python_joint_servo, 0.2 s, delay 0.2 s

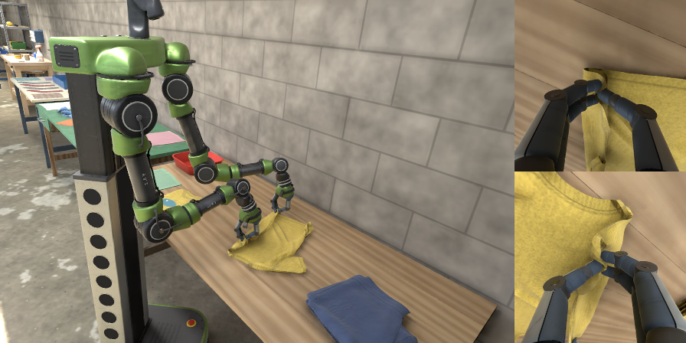R joints -45 2 101 -22 -79 -130, 401 68 56, -14 7 -99, -99 7 14, 0, tips 0 -5 141, 12 8 144, -12 7 144. L joints 17 11 88 20 -80 134, 535 344 43, -19 10 -98, 85 -48 -21, 0, tips 0 5 141, 12 -6 144, -12 -7 144. Torso joints 678. Base. Camera 486 -1084 850, -4 92 -39, 99 8 7
right.servo_j([-0.780, 0.036, 1.765, -0.380, -1.387, -2.276])
right.gripper.move(0.000)
right.move_thumb(0.000, -0.005, 0.141)
right.move_index(0.012, 0.008, 0.144)
right.move_middle(-0.012, 0.007, 0.144)
left.servo_j([0.298, 0.199, 1.532, 0.349, -1.395, 2.334])
left.gripper.move(0.000)
left.move_thumb(0.000, 0.005, 0.141)
left.move_index(0.012, -0.006, 0.144)
left.move_middle(-0.012, -0.007, 0.144)
torso.move(0.678)
base.move(0.000, 0.000, 0.000)

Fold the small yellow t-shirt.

right.servo_j([-0.715, 0.051, 1.680, -0.317, -1.315, -2.309])
right.move_thumb(0.000, 0.012, 0.131)
right.move_index(0.012, -0.008, 0.136)
right.move_middle(-0.012, -0.007, 0.137)
left.servo_j([0.262, 0.243, 1.427, 0.303, -1.361, 2.352])
left.move_thumb(0.000, -0.013, 0.131)
left.move_index(0.012, 0.010, 0.136)
left.move_middle(-0.012, 0.009, 0.136)
